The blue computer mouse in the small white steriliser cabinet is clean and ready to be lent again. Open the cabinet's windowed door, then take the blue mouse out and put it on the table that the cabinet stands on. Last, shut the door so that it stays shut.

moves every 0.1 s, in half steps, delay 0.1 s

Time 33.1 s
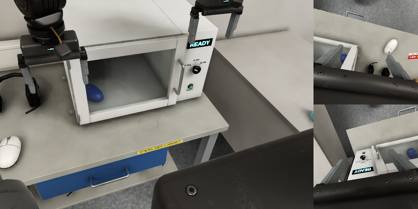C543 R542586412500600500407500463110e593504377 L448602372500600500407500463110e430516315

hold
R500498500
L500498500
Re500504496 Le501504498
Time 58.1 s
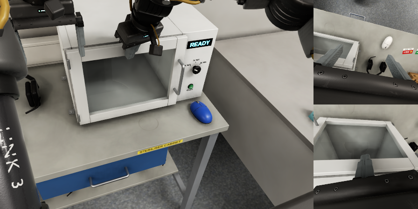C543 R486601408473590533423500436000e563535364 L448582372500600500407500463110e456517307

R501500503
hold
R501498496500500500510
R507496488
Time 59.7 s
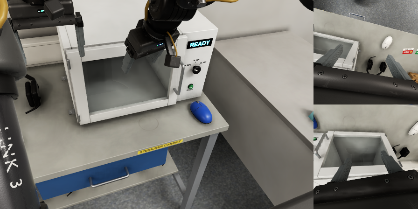C543 R494594388472590533423500437075e574525363 L448582372500600500407500463110e455516307

hold
hold
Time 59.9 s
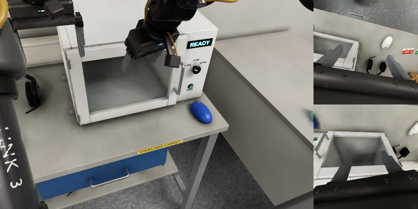C543 R494594388473590533423500437075e574525363 L448582372500600500407500463110e455516307

hold
hold
hold
hold
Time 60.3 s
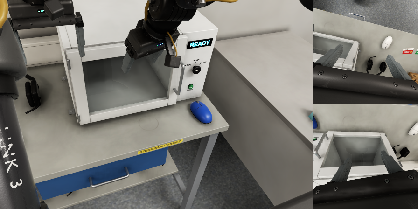C543 R494594388473590533423500437075e574525363 L448582372500600500407500463110e455516307

done
